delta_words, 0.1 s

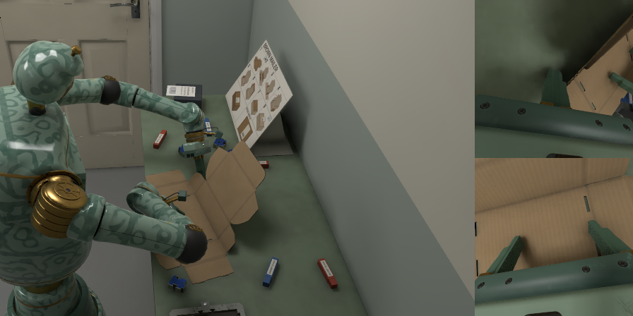R -63 1227 1193, 59 77 26, 40 0 -92, 107. L -27 1214 1426, 23 81 -53, -42 -41 -81, 0. Base. Camera 1245, 5 62 78, 100 -8 0

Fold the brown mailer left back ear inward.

R down 14 near 1 tipnear 1 tipleft 1 open 1 L left 21 up 9 near 10 tipaway 0 open 1 B500500500
